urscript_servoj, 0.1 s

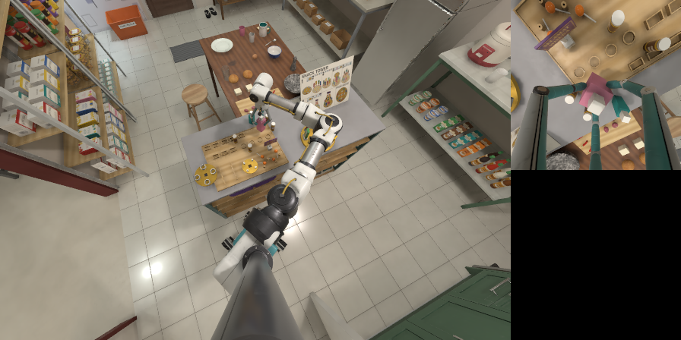R joints 77 87 -75 101 89 -91 13, 446 -603 141, 0 0 -100, 100 0 0, 45, tips 0 -27 199, 27 15 199, -25 14 200. Torso joints 402. Base. Head -50 68. Camera 26 -56 1041, 24 -28 -93, -76 -65 0
servoj([1.3423, 1.5255, -1.3027, 1.7646, 1.5612, -1.5911, 0.2347])
rq_move(190)
set_thumb([0.000, -0.027, 0.199])
set_index([0.027, 0.015, 0.199])
set_middle([-0.025, 0.014, 0.200])
set_torso([0.402])
set_base([0.000, 0.000, 0.0000])
set_head([-0.8649, 1.1858])

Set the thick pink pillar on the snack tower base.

servoj([1.3622, 1.6374, -1.2640, 1.7880, 1.6014, -1.6443, 0.0902])
rq_move(212)
set_thumb([0.000, -0.017, 0.197])
set_index([0.011, 0.008, 0.195])
set_middle([-0.009, 0.007, 0.196])
set_base([0.000, 0.000, 0.0003])
